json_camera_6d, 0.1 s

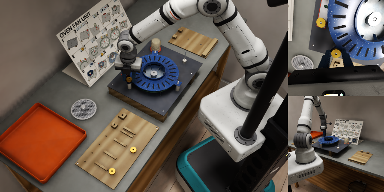R -67 -78 1381, 0 61 79, 99 14 -10, 31. Base. Camera 1170, 0 -61 -79
{"arm": {"position": [-0.067, -0.078, 1.381], "rotation": [0.168, -0.778, 0.606, 0.986, 0.135, -0.099], "gripper": 0.031}, "base": [0.000, 0.000, 0.000]}

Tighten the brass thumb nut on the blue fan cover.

{"arm": {"position": [-0.068, -0.079, 1.380], "rotation": [-0.348, -0.739, 0.577, 0.938, -0.277, 0.211], "gripper": 0.031}, "base": [0.000, 0.000, 0.001]}
